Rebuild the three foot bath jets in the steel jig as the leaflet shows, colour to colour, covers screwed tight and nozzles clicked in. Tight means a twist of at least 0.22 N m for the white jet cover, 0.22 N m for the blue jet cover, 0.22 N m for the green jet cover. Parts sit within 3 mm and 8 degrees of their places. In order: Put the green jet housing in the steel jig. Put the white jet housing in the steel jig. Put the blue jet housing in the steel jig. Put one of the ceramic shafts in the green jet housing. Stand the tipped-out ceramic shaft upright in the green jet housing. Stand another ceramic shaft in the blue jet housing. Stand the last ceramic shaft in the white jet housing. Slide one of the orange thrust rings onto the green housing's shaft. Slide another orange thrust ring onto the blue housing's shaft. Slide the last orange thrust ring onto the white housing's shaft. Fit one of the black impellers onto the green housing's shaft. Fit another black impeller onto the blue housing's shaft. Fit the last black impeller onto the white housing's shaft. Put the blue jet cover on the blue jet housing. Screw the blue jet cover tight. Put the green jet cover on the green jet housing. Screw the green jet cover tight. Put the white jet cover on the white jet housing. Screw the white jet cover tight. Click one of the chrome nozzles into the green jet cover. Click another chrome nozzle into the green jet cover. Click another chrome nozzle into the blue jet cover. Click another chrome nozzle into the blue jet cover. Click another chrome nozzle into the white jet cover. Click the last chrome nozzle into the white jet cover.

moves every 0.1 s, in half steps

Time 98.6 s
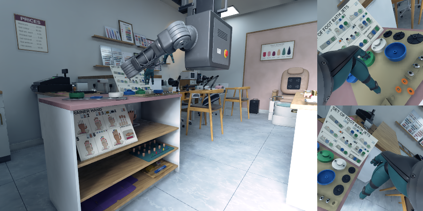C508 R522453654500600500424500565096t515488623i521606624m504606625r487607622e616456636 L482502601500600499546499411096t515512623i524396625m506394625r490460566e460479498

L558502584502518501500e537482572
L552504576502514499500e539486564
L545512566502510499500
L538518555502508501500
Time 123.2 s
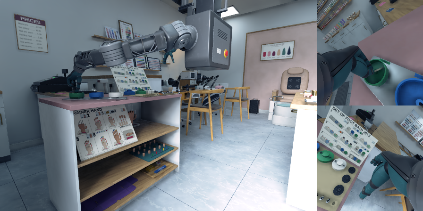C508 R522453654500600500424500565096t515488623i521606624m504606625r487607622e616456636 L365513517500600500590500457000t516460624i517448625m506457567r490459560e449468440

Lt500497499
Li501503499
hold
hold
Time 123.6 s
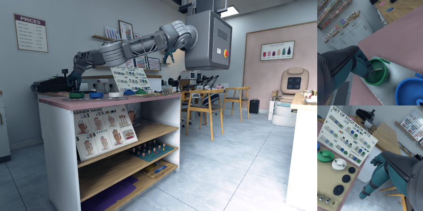C508 R522453654500600500424500565096t515488623i521606624m504606625r487607622e616456636 L365513517499600500590501457000t516460624i517448625m506457567r490459560e450468440

hold
hold
Lt500498499i500503499
hold
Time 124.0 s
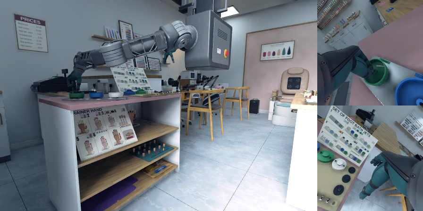C508 R522453654500600500424500565096t515488623i521606624m504606625r487607622e616456636 L365513517499600500590501457000t515460624i517448625m506457567r490459560e450468440

hold
L500488500t500499500i500501500m500500501r500500501
L499474502t500504500i499495500m500500502r500501503
L499460502t500510501i499488501r500501505
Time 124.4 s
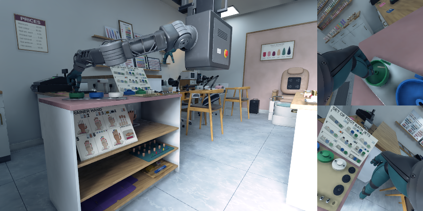C508 R522453654500600500424500565096t515488623i521606624m504606625r487607622e616456636 L365509517499600500590501457000t515462624i516446625m506457569r490459562e449468440

L500456500t500512500i499486500m500500502r500501505
L501464498m500500502
L500474500i499495500m500500502
L501486502m500500502
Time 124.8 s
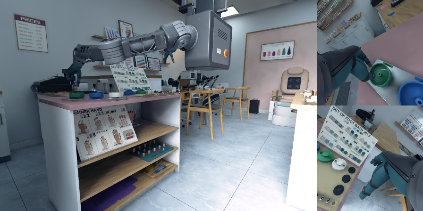C508 R522453654500600500424500565096t515488623i521606624m504606625r487607622e616456636 L365502517499600500590501457013t515473624i515434625m506457571r490460566e449465440

Lm500500502
L500500500m500500502
Lm500500502
hold
Lt499504501i500495501m500500505
Lt499516502i501483502m499495522
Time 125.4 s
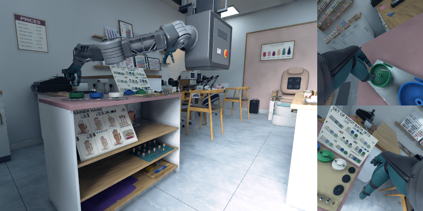C508 R522453654500600500424500565096t515488623i521606624m504606625r487607622e616456636 L365502517499600500590501457013t515473624i515433625m506457574r490460566e448465440

Lt500529501i504471501m497473543
Lt500533498i507469498m496448545
Lt501525497i506480497m499444528
Li505489497m503464508
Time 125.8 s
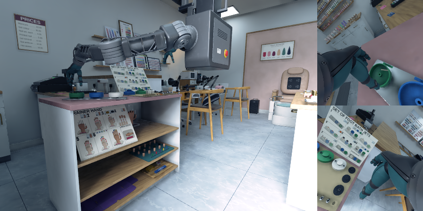C508 R522453654500600500424500565096t515488623i521606624m504606625r487607622e616456636 L365502517499600500590501457087t515507624i521399625m503412625r490460566e448465440

Lt500505499m504482500
Lm502493500
L502500501
L507502506492508506500
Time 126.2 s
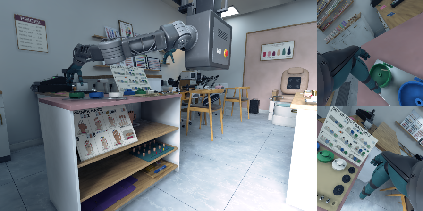C508 R522453654500600500424500565096t515488623i521606624m504606625r487607622e616456636 L365502517499600500590501457096t515512623i523395624m506394625r490460566e449465440

L509504511481514513500
L511506514478516516500
L511504512478518516500
L510504509478518516500
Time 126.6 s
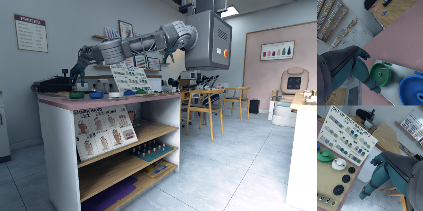C508 R522453654500600500424500565096t515488623i521606624m504606625r487607622e616456636 L367503519487598486584503446096t515512623i524395624m506394625r490460566e448466441

L510504509478518518500
L510506509478518518500
L510506509478518516500
L510506509478516516500
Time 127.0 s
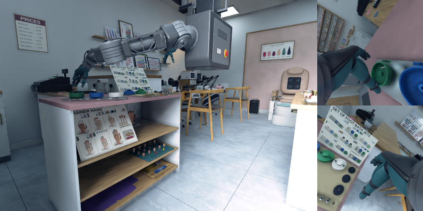C508 R522453654500600500424500565096t515488623i521606624m504606625r487607622e616456636 L368504520472592473575504434096t515512623i524395624m506394625r490460566e448466441

L510506509478516516500
L512508510478518516500
L510512507479518515500
L507518504484512512500
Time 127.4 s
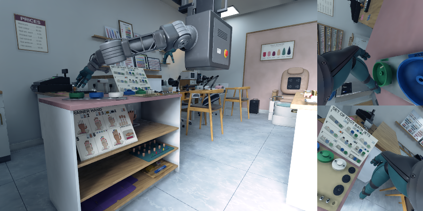C508 R522453654500600500424500565096t515488623i521606624m504606625r487607622e616456636 L370505522457582463566501425096t515512623i524395624m506394625r490460566e449467441

L505522504489508507500
L503522503
L502516501
L500510500
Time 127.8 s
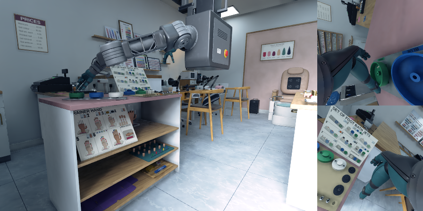C508 R522453654500600500424500565096t515488623i521606624m504606625r487607622e616456636 L371510522453579461563500422096t515512623i524395624m506394625r490460566e449468441

L498502499499500502500
L500500500
L500500500
hold
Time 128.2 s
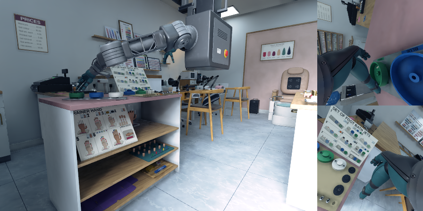C508 R522453654500600500424500565096t515488623i521606624m504606625r487607622e616456636 L371510522452579461563500422096t515512623i524395624m506394625r490460566e449468441

hold
hold
L497508497
L492516491
L489526486e502498494
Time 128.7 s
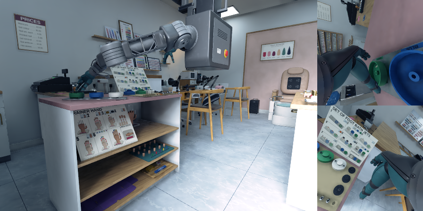C508 R522453654500600500424500565096t515488623i521606624m504606625r487607622e616456636 L370512521452579461563500422096t515512623i524395624m506394625r490460566e449469441

L486530483
L484528485
L485526487
L490520491
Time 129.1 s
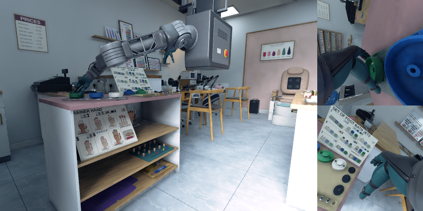C508 R522453654500600500424500564096t515488623i521606624m504606625r487607622e616456636 L366518518452579461563500422096t515512623i524395624m506394625r490460566e450469441

L493514494
hold
hold
hold
Lt500496501i500510501m500505500
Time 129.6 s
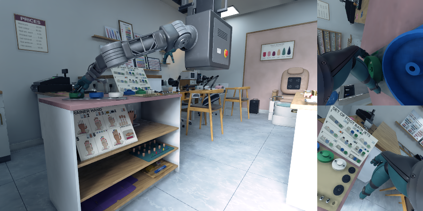C508 R522453654500600500424500565096t515488623i521606624m504606625r487607622e616456636 L366520518452579461563500422096t515512623i524395624m506394625r490460566e450470441

hold
Lt500494501i500508501m500505500
Li500501501m500505500
Lt500499500m500505500
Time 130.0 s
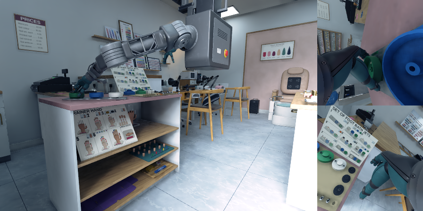C508 R522453654500600500424500565096t515488623i521606624m504606625r487607622e616456636 L366520518452579461563500422091t515507624i524402625m506400625r490460566e450470441

Li500501500m500505500
Li500499500m500505500
Li500499500m500505500
Lt500487502i500505501r500500499
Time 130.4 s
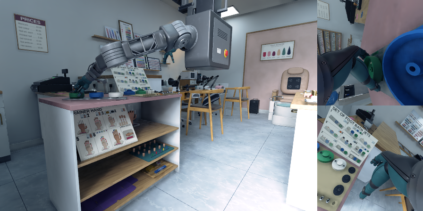C508 R522453654500600500424500565096t515488623i521606624m504606625r487607622e616456636 L366519518452579461563500422090t516508624i524401625m506404625r490460566e450470441

Lt500475503i499511502m500509500r500500497
Lt500466501i499516501m500514499
Lt500470501m500516499r500500497
Li499516501m500517499r500500497
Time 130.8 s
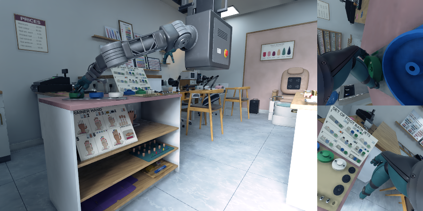C508 R522453654500600500424500564096t515488623i521606624m504606625r487607622e616456636 L366519518452579461563500423083t515502625i524403626m506404625r490460563e450470441

Lt501472500r500500497
Lr500500497
hold
Lr500499497
L500492500
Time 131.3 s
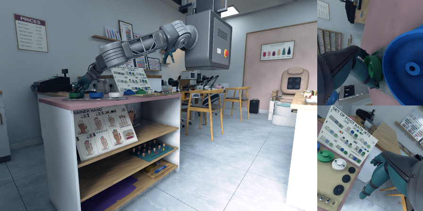C508 R522453654500600500424500565096t515488623i521606624m504606625r487607622e616456636 L366519518452579461563500423083t515502625i524403626m506404625r490460559e450470441

L500480500
L498462499r500499498
L498446499
L512436510
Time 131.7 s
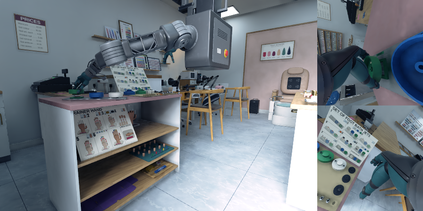C508 R522453654500600500424500565096t515488623i521606624m504606625r487607622e616456636 L366512518452579461563500422083t515501625i524403626m506404625r490458556e449467440

L536434527i499516501r499499499
L558448545
L573468555500502500500
L583484563501504498500e496506522
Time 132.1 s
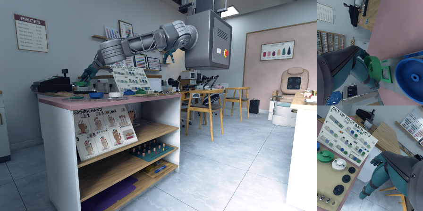C508 R522453654500600500424500565096t515488623i521606624m504606625r487607622e616456636 L377501526452579462563500422083t515502625i524404626m506404625r489457555e448466442

L587494564501506498500e494506527
L585498563500508500500e495508532
L585498563500508500500
L587498564498508499500
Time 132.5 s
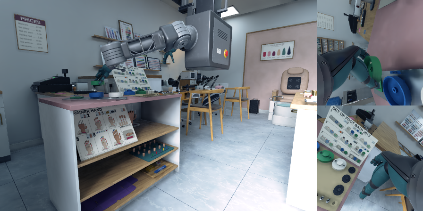C508 R522453654500600500424500565096t515488623i521606624m504606625r487607622e616456636 L396500540450579465558500419083t515502625i524404625m506404625r489457555e448468448

L587498564498510499500
L587498566500510500500
L585498563500510500500
L587498564500512500500
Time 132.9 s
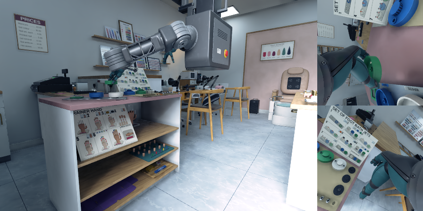C508 R522453654500600500424500565096t515488623i521606624m504606625r487607622e616456636 L415500554447579468552500414083t515502625i524404625m506404625r489457555e448472459

L587498564501512498500e504510557
L587498564501512498500e506508562
L585496563500512500500e510510564
L587498564500512500500e515512567
